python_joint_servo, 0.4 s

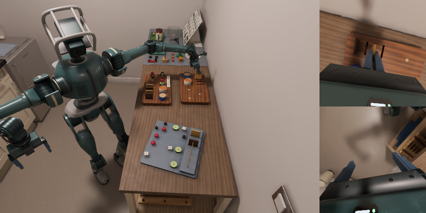R joints 146 87 -124 115 102 -109 29, 333 -417 233, 0 0 -100, 0 100 0, 110. L joints 115 98 -114 62 -97 66 9, 323 787 110, 29 28 -92, 69 -72 0, 5. Torso joints 397. Base. Camera 1053 -351 1011, -52 50 -70, 69 72 0
right.servo_j([2.546, 1.525, -2.166, 2.014, 1.776, -1.895, 0.510])
right.gripper.move(0.110)
left.servo_j([2.015, 1.715, -1.987, 1.081, -1.697, 1.152, 0.153])
left.gripper.move(0.005)
torso.move(0.397)
base.move(0.000, 0.000, 0.000)

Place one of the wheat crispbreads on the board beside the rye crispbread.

left.servo_j([1.995, 1.712, -2.015, 1.068, -1.671, 1.109, 0.149])
left.gripper.move(0.007)
